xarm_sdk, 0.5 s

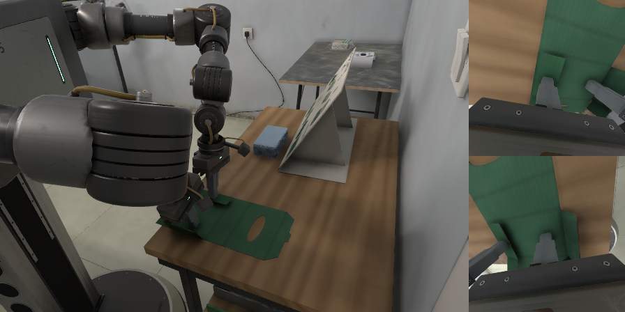R 400 -31 14, 10 22 -97, -38 -89 -24, 0. L 436 67 21, -6 -17 -98, -38 -91 17, 0. Camera 568 -558 536, -9 84 -54, 100 6 -7
right.set_servo_cartesian([399.9, -30.6, 14.1, -166.1, -0.3, -23.1])
right.set_gripper_position(0)
left.set_servo_cartesian([436.4, 67.5, 20.9, 169.9, -0.7, -22.5])
left.set_gripper_position(0)

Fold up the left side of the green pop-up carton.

right.set_servo_cartesian([400.9, -30.9, 9.8, -166.1, -0.3, -23.6])
right.set_gripper_position(1)
left.set_servo_cartesian([437.2, 88.8, 48.1, 174.6, -3.7, -22.7])
left.set_gripper_position(3)
